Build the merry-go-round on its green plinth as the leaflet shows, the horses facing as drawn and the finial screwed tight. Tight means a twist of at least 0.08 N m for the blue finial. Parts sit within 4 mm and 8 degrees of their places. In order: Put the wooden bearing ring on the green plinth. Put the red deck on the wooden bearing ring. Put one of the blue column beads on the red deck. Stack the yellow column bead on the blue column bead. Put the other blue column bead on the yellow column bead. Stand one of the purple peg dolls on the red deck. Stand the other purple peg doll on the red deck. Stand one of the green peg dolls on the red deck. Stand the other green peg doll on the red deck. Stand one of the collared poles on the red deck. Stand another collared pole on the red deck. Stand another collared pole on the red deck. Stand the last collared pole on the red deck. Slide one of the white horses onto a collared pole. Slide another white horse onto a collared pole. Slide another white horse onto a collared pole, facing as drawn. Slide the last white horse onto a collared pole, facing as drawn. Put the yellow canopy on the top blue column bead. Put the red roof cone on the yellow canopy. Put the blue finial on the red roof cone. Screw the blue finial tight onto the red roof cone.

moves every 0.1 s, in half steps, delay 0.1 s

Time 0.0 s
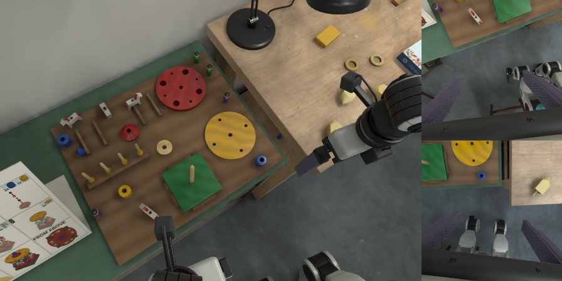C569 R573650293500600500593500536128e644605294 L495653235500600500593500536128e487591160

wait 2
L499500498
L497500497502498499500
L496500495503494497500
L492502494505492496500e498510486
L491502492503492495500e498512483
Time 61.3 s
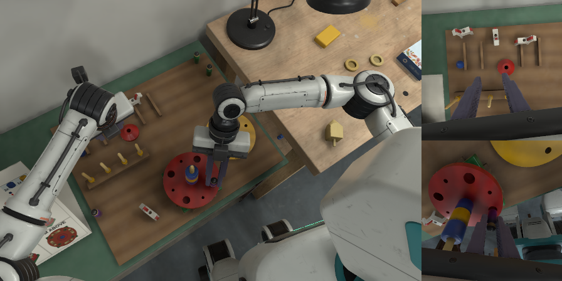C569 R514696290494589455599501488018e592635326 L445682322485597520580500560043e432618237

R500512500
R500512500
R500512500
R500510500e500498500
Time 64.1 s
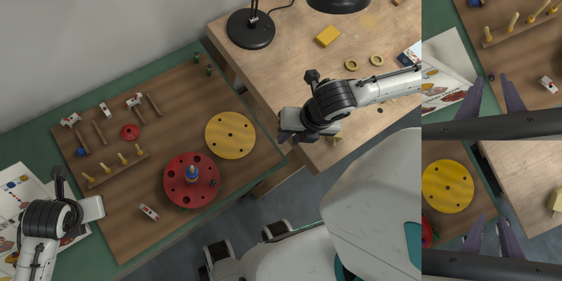C569 R567684319500599511600501494028e640614327 L435698272495599516596500529036e435638186

R559494525518498496500
R530496513
R510498504503500497500
hold
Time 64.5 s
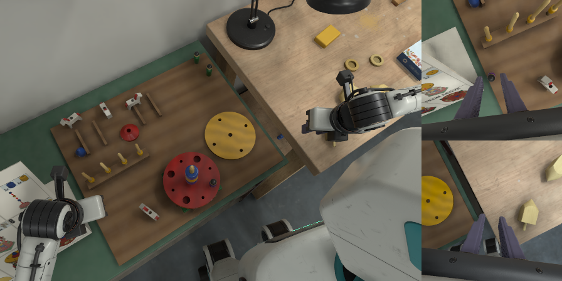C569 R581682325500597526600501495028e654614322 L435698272495599516596500529036e435638186

hold
L500522500
L499542499
L497550500
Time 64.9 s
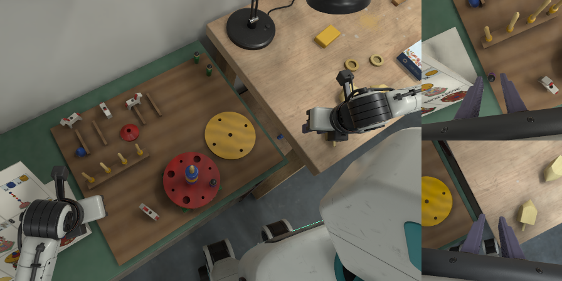C569 R581682325501597526600500495028e653614322 L435700272495599516596500529036e435638186

L500546500
L500528500
L500512500501500501476
hold
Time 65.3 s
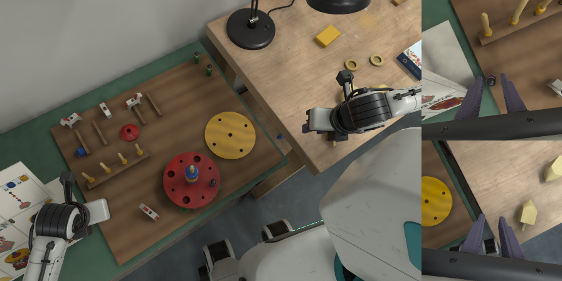C569 R581682325501597526600500495028e653614322 L435709272495599516596500529036e435637186

hold
hold
hold
hold
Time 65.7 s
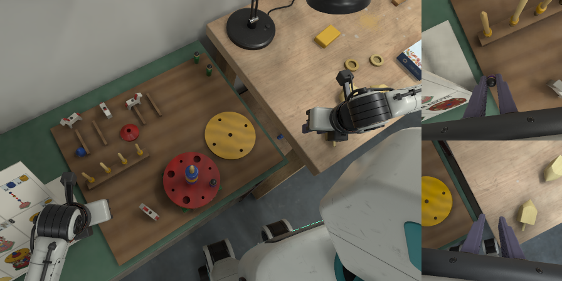C569 R581682325501597526600500495028e653614322 L435710272495598517596500529018e435637186

L501498501500500500492
L511488506500506500500
L528476514500514500500
L558468533500528500500
L585468545500540500500
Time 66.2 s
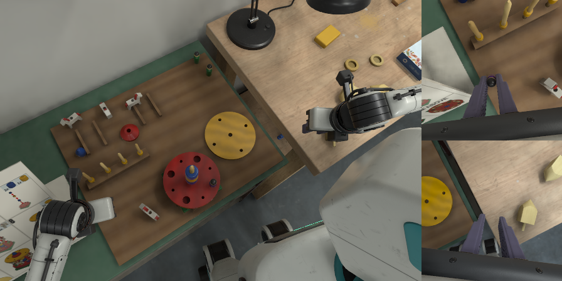C569 R581682325501597526600500495028e653614322 L440706275496598517598500522018e435637187

L600466552499548499500
L603464555499550499500
L605464557501550499500
L605464554501550499500e493456600
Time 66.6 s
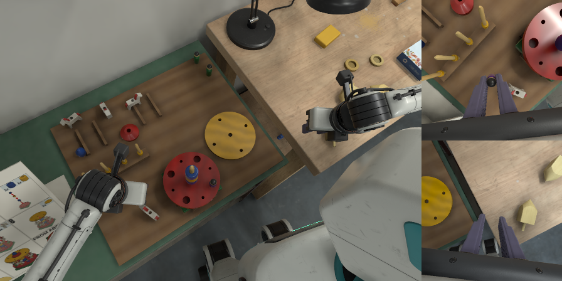C569 R581682325502597526600500495028e653614322 L461698286502599517599501486018e430631204

L600466552501550499500e501454603
L592474549501546499500e510458598
Re501496499 L564504533500530497500
L530526516500514497500
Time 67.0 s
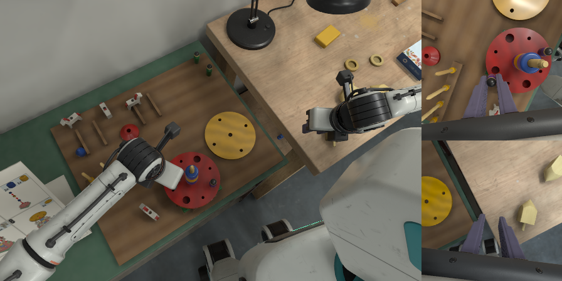C569 R581682325502597526600500495028e653614322 L483693297508599515588501452018e430621227

R499500499 L510524504
hold
L500500500501500501500
hold
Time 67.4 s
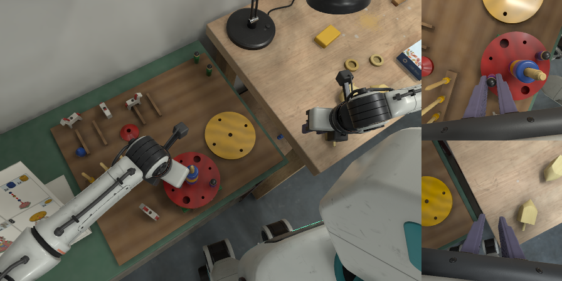C569 R581682325501597526600500495028e653613322 L485696298509598515586500449018e430621231

hold
hold
L497504500
L496506499
L497510497
